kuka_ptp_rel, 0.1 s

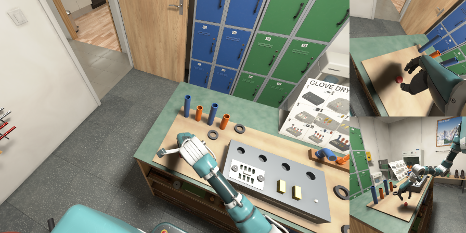R joints 22 11 -59 104 5 -74 33, 429 128 78, 0 -1 -100, 86 50 -1, 36, tips 15 21 125, 24 73 126, 6 72 126, -10 40 66, -21 39 60. Torso joints 877. Base. Camera 122 30 732, 56 25 -79, 40 -92 0

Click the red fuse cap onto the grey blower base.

PTP_REL {A1 -0.11, A2 -0.09, A3 -0.05, A4 -0.50, A5 -0.16, A6 0.48, A7 0.01}
GRIP(36.0)
